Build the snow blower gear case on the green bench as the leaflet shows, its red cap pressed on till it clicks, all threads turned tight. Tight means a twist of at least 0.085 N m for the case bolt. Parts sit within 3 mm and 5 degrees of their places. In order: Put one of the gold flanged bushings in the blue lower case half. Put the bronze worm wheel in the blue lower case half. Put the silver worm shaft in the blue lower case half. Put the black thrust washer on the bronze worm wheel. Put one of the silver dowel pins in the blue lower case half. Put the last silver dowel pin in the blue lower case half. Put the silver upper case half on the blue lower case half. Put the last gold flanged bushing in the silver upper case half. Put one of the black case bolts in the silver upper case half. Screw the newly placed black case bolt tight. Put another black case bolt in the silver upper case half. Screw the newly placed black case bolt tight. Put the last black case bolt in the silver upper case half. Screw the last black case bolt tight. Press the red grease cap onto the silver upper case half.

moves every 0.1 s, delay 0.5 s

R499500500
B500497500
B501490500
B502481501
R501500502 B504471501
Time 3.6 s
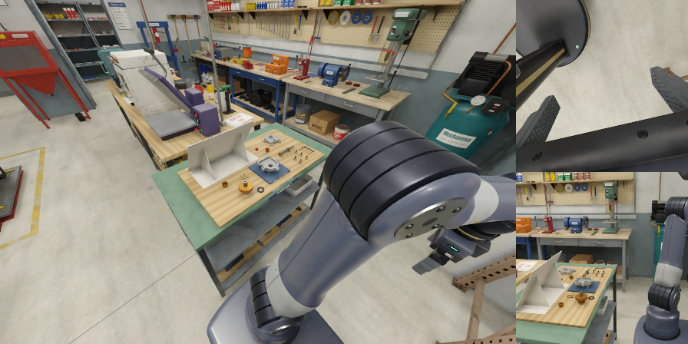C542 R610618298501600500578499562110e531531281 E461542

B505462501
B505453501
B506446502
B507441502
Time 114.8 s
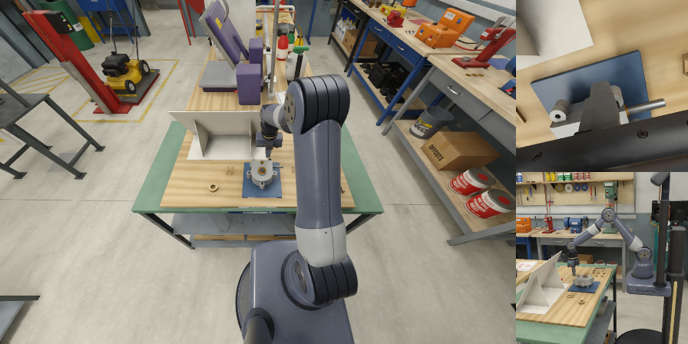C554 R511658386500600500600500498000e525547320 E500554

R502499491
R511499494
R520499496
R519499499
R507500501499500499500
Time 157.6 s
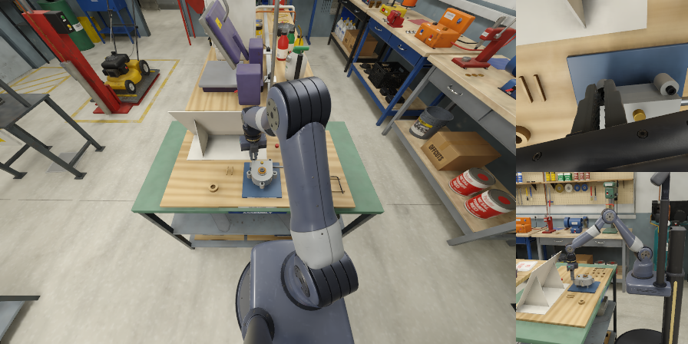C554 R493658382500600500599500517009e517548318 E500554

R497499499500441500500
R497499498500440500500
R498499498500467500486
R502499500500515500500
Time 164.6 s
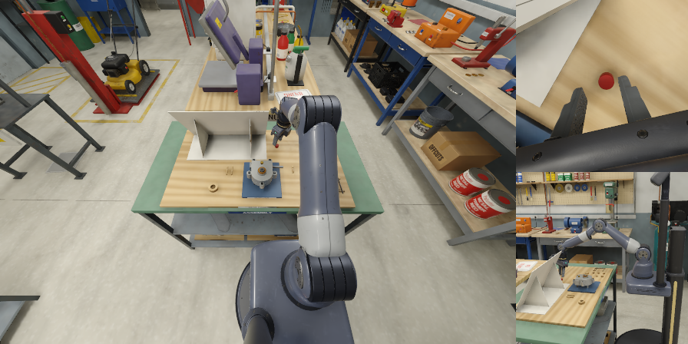C554 R525666418488599510564500577040e535566337 E500554

R501509500
R500502499
hold
R500499499500500500460
hold
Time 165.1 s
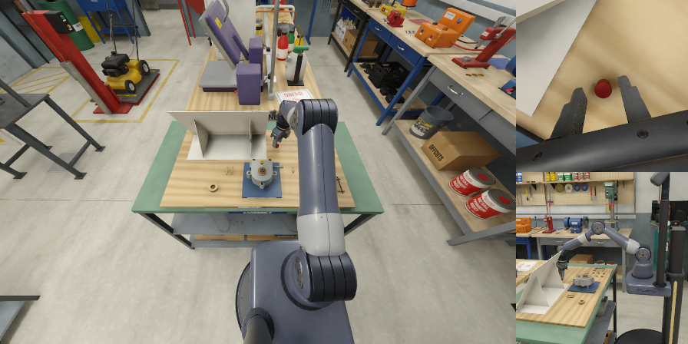C554 R525671419488599510564500577040e535570340 E500554

hold
hold
hold
hold
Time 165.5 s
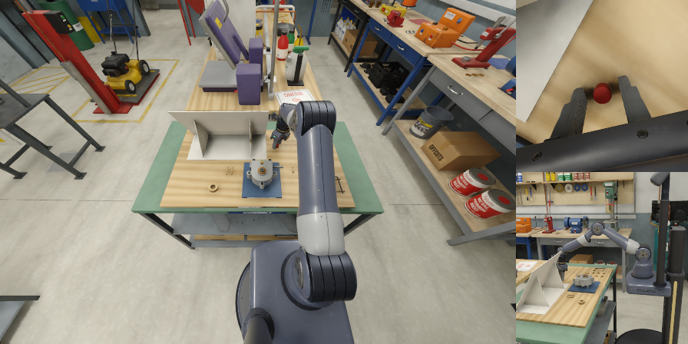C554 R525675419488599510564500577040e535572341 E500554

hold
hold
R505491497
R511484494
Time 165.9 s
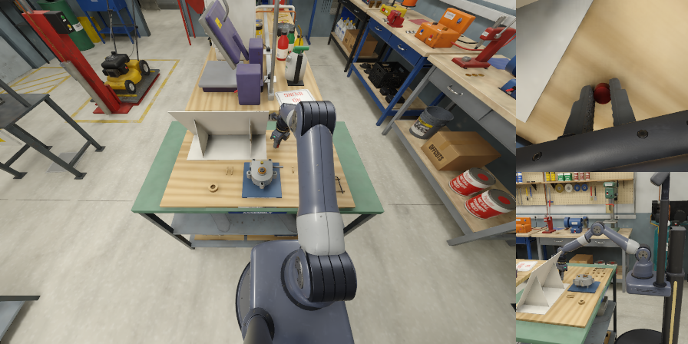C554 R525675419488599510564500577020e535572341 E500554

R520482488
R524483483500502500500
R514480476500508500500
R498478469499514499500
R483477465499519499500
R474479465499522499500
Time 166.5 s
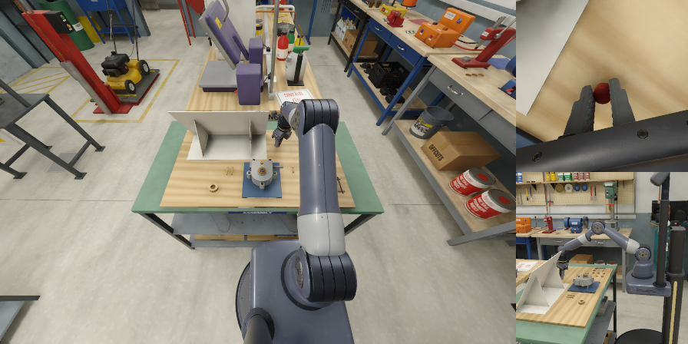C554 R527671418488599510564500577020e536569339 E500554

R471479465499523500500
R470479464499523500500
R471480464500523500500
R470480464500524500500
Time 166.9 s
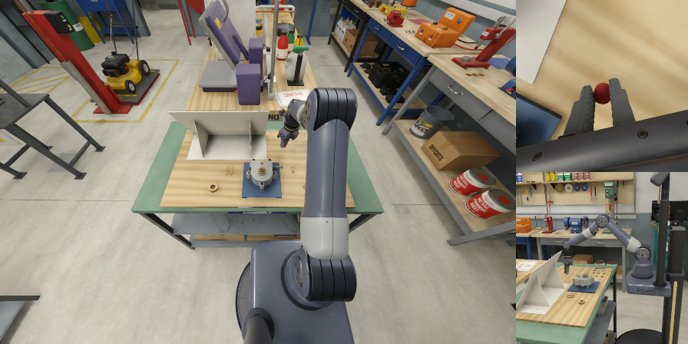C554 R532663409489599511572500569020e538557331 E500554

R470484463500524500500
R472491466500523501500
R479503474501517501500
R489514486500509500500
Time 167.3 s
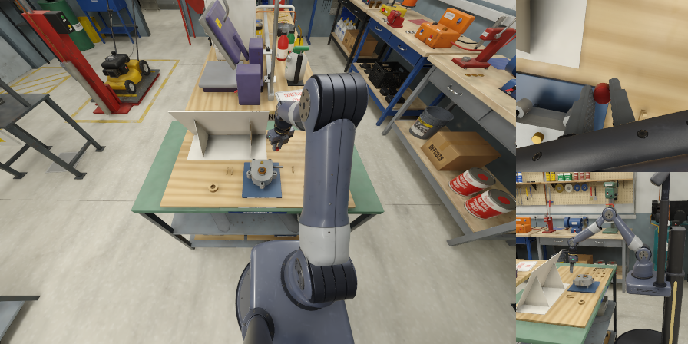C554 R520654394494599513591500541020e531545318 E500554

R496512494500504500500
hold
hold
R501500500
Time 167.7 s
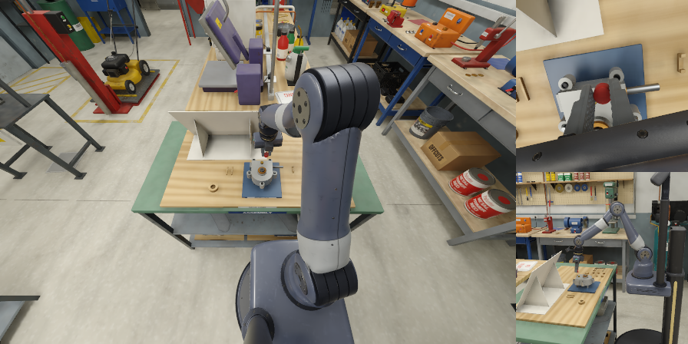C554 R506648379499599516600500507020e525537305 E500554

R500500501
R500501500
R500503500
R501504499
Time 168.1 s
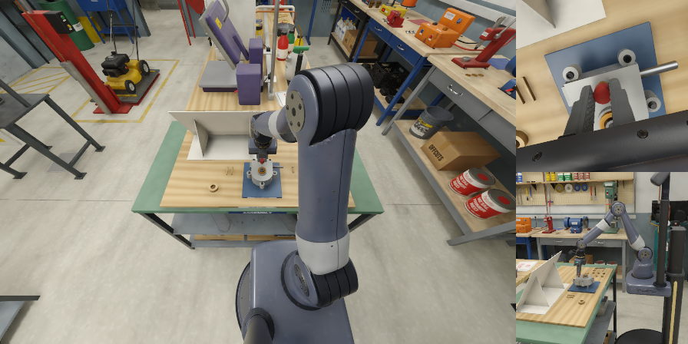C554 R503652375500599516600500498020e523537305 E500554

R501504499
R501505499
R501506499
hold
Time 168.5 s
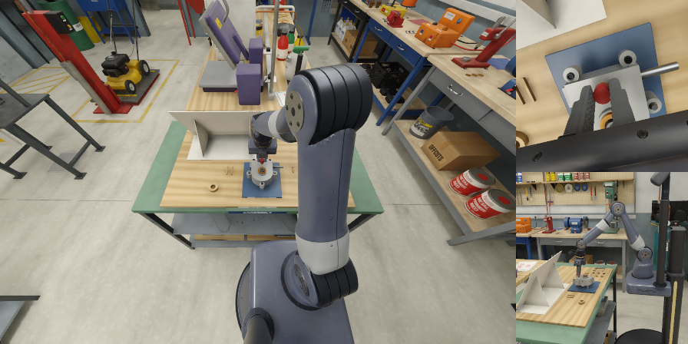C554 R503652375500599516600500498020e523537305 E500554

hold
R501507499
R500512500
R500513499
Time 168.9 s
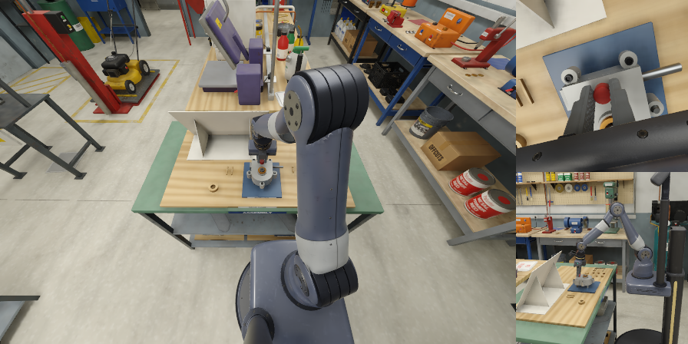C554 R503655375500599516600500498020e523538306 E500554

R500512499
hold
hold
R500504499
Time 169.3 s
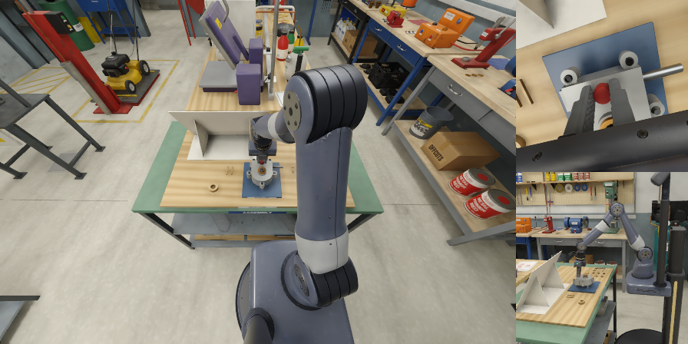C554 R503655375500599516600501498020e522538307 E500554

R500498499
R500497499
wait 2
R500498499
R500499499500501500510
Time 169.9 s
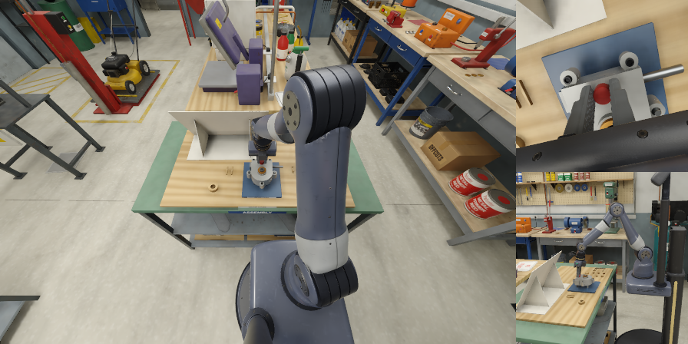C554 R503655376500599517600500498020e522538307 E500554

hold
R501499499500500500500
hold
hold
hold
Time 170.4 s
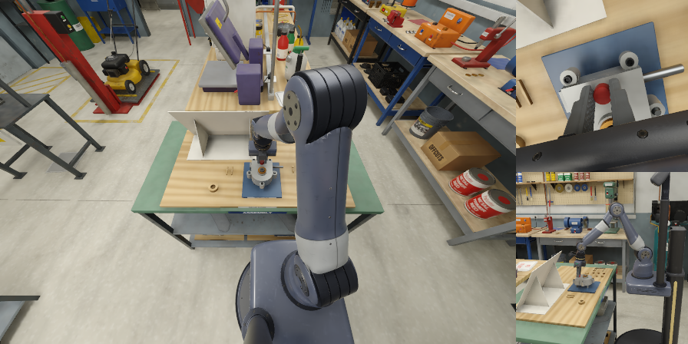C554 R503655375500599516600501498020e522538307 E500554

R500484499
R500466497
R501455488498500500500
R501454476495500500530
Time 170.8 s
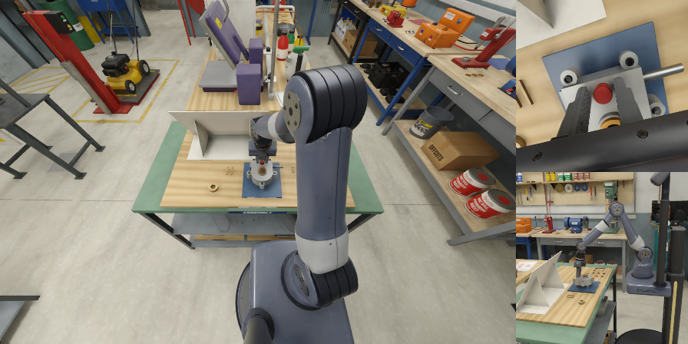C554 R503655375500599516600501498030e523538307 E500554

R501458463493500500500
R501466454491500500500
R501475456491500500500
R501483465493500500500
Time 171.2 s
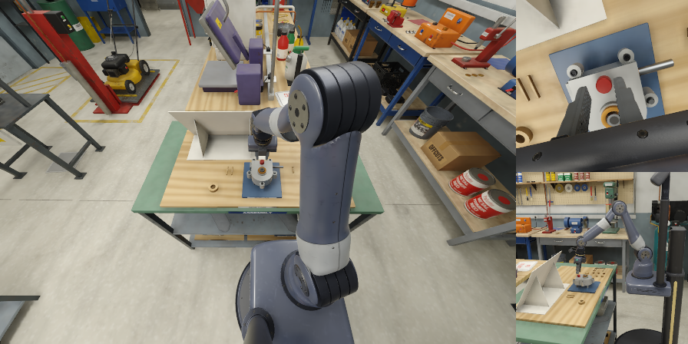C554 R503646374500599516600501498030e524536303 E500554

R501492481496500500500
hold
hold
hold
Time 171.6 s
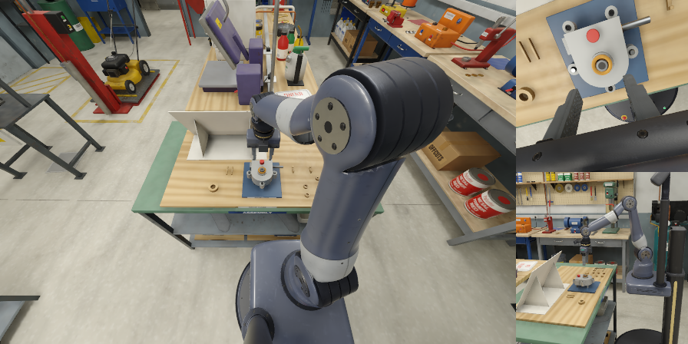C554 R503629358500600505600501498056e528529287 E500554

hold
hold
R500500500
hold
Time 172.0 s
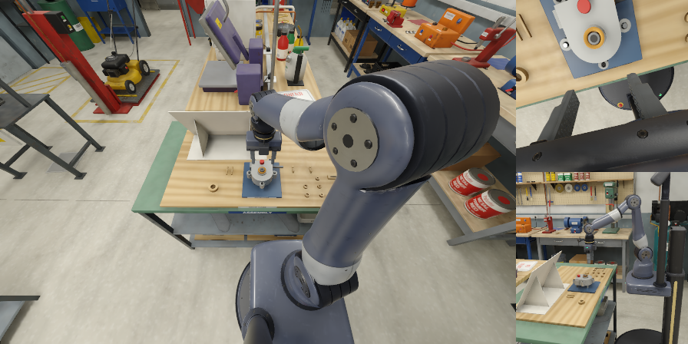C554 R503626351500600500600500498060e530527281 E500554

hold
hold
hold
hold
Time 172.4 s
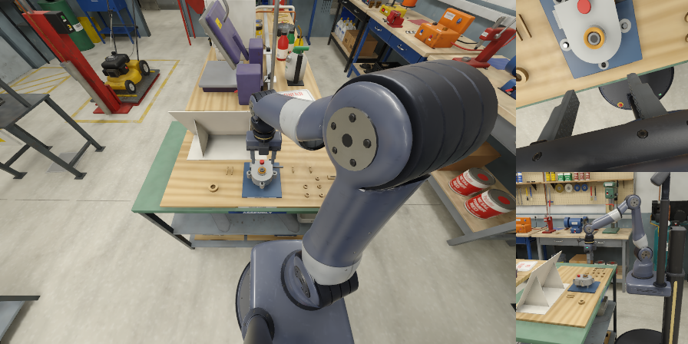C554 R503626352500600500600500498060e530527281 E500554

hold
hold
hold
hold
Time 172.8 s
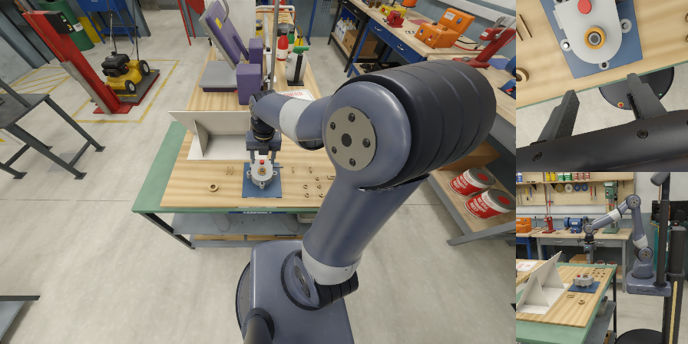C554 R503626352500600500600500498060e530527281 E500554

done
